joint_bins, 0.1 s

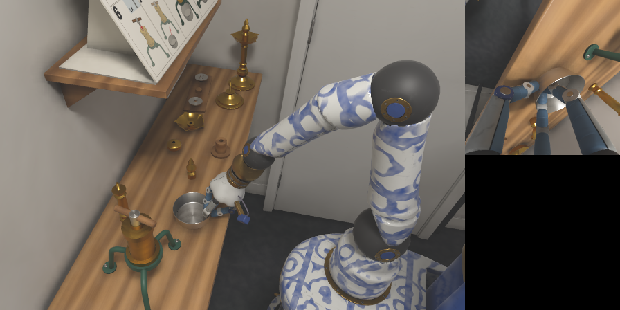R joints -20 8 -27 138 53 18 -73, 457 8 29, 42 14 -90, 85 30 44, 3, tips 0 -15 146, 5 2 147, -7 3 147. Torso joints 408. Base. Camera 209 516 773, 26 -68 -69, -92 -40 5

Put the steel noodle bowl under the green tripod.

126 126 126 127 122 129 134 0 128 128 128 128 128 128 128 128 128 128 128 128 128
